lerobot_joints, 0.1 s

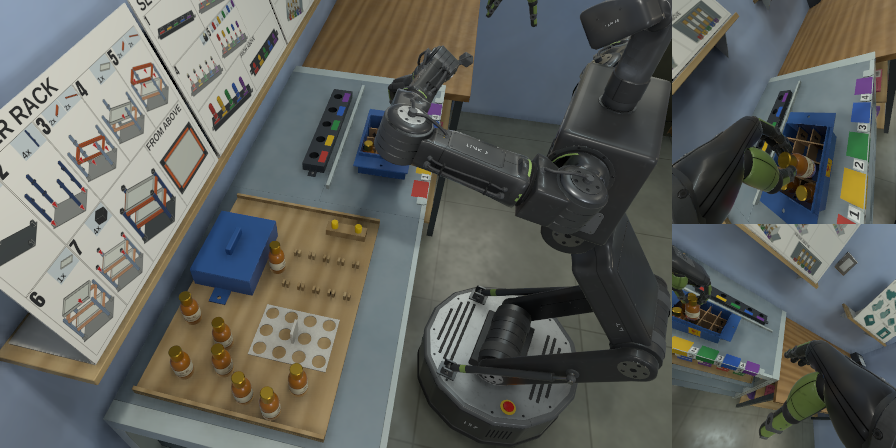R joints 47 99 -1 124 103 -93 34, 314 -374 1167, 0 0 -100, 100 0 0, 96, tips 15 -12 123, 21 106 124, 4 106 125, -13 107 122, -28 104 102. L joints 103 14 -96 101 68 -67 65, 467 -84 998, 0 0 -100, -87 50 0, 17, tips 15 -30 124, 24 -62 125, 6 -64 125, -10 -43 57, -22 -41 51. Torso joints 389. Base. Camera 112 956 1778, 32 -58 -75, -88 -48 0
{"right_j1.pos": 47.5, "right_j2.pos": 99.2, "right_j3.pos": -1.0, "right_j4.pos": 124.4, "right_j5.pos": 102.9, "right_j6.pos": -92.7, "right_j7.pos": 33.7, "right_grip.pos": 100, "right_thumb_x.pos": 14.9, "right_thumb_y.pos": -12.0, "right_thumb_z.pos": 123.1, "right_index_x.pos": 21.1, "right_index_y.pos": 105.6, "right_index_z.pos": 124.2, "right_middle_x.pos": 3.9, "right_middle_y.pos": 106.3, "right_middle_z.pos": 125.3, "right_ring_x.pos": -12.5, "right_ring_y.pos": 106.7, "right_ring_z.pos": 121.6, "right_little_x.pos": -28.1, "right_little_y.pos": 104.4, "right_little_z.pos": 102.2, "left_j1.pos": 102.9, "left_j2.pos": 13.5, "left_j3.pos": -95.6, "left_j4.pos": 101.5, "left_j5.pos": 68.2, "left_j6.pos": -66.6, "left_j7.pos": 65.4, "left_grip.pos": 18, "left_thumb_x.pos": 15.3, "left_thumb_y.pos": -30.3, "left_thumb_z.pos": 124.0, "left_index_x.pos": 23.7, "left_index_y.pos": -61.9, "left_index_z.pos": 124.7, "left_middle_x.pos": 6.5, "left_middle_y.pos": -63.5, "left_middle_z.pos": 125.1, "left_ring_x.pos": -10.1, "left_ring_y.pos": -42.8, "left_ring_z.pos": 56.6, "left_little_x.pos": -21.7, "left_little_y.pos": -41.5, "left_little_z.pos": 51.4, "t1.pos": 388.8, "forward.pos": 0.0, "left.pos": 0.0, "turn_left.pos": 0.0}

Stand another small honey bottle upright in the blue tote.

{"right_j1.pos": 47.5, "right_j2.pos": 99.3, "right_j3.pos": -1.0, "right_j4.pos": 124.4, "right_j5.pos": 102.9, "right_j6.pos": -92.7, "right_j7.pos": 33.7, "right_grip.pos": 100, "right_thumb_x.pos": 14.9, "right_thumb_y.pos": -12.0, "right_thumb_z.pos": 123.1, "right_index_x.pos": 21.1, "right_index_y.pos": 105.6, "right_index_z.pos": 124.3, "right_middle_x.pos": 3.9, "right_middle_y.pos": 106.3, "right_middle_z.pos": 125.3, "right_ring_x.pos": -12.6, "right_ring_y.pos": 106.7, "right_ring_z.pos": 121.6, "right_little_x.pos": -28.2, "right_little_y.pos": 104.3, "right_little_z.pos": 102.2, "left_j1.pos": 102.5, "left_j2.pos": 13.2, "left_j3.pos": -96.5, "left_j4.pos": 101.3, "left_j5.pos": 67.5, "left_j6.pos": -66.8, "left_j7.pos": 64.6, "left_grip.pos": 3, "left_thumb_x.pos": 15.2, "left_thumb_y.pos": -41.4, "left_thumb_z.pos": 121.1, "left_index_x.pos": 22.6, "left_index_y.pos": -58.1, "left_index_z.pos": 124.0, "left_middle_x.pos": 6.3, "left_middle_y.pos": -55.7, "left_middle_z.pos": 122.3, "left_ring_x.pos": -10.1, "left_ring_y.pos": -42.8, "left_ring_z.pos": 56.0, "left_little_x.pos": -21.4, "left_little_y.pos": -41.3, "left_little_z.pos": 51.4, "t1.pos": 388.8, "forward.pos": 0.0, "left.pos": 0.0, "turn_left.pos": 0.0}
